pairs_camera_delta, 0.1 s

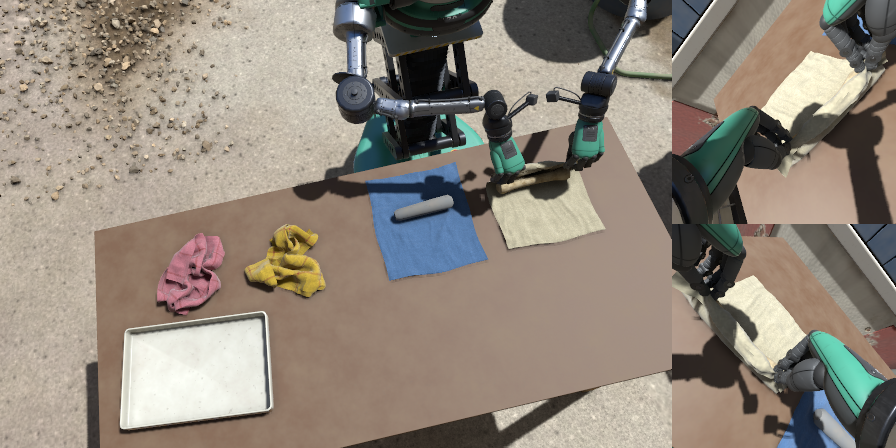R 445 -132 1441, 5 37 93, 45 82 -35, 0, tips 15 39 126, 22 49 125, 4 48 125, -13 47 122, -27 49 109. L 618 -168 1449, 7 35 93, 6 -94 35, 0, tips 17 -49 121, 23 -58 126, 4 -52 124, -13 -49 121, -27 -50 110. Base. Camera 2154, -7 -42 -91

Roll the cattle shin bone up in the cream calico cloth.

R: position x=+3 y=+14 z=-4 rotation rx=+0.8 ry=-0.5 rz=+0.1 thumb thumb_x=+4 thumb_y=+36 thumb_z=-16 index index_x=-3 index_y=-18 index_z=-8 middle middle_x=+1 middle_y=-8 middle_z=-4 ring ring_x=+0 ring_y=+1 ring_z=+0 little little_x=+0 little_y=+0 little_z=+0 | L: position x=+3 y=+13 z=-3 rotation rx=+1.2 ry=+0.2 rz=-0.2 thumb thumb_x=+2 thumb_y=-18 thumb_z=-10 index index_x=-3 index_y=+19 index_z=-8 middle middle_x=+0 middle_y=+5 middle_z=-3 ring ring_x=+0 ring_y=+0 ring_z=+0 little little_x=+0 little_y=+0 little_z=+0 | base forward=+0 left=+0 turn_left=+0.0
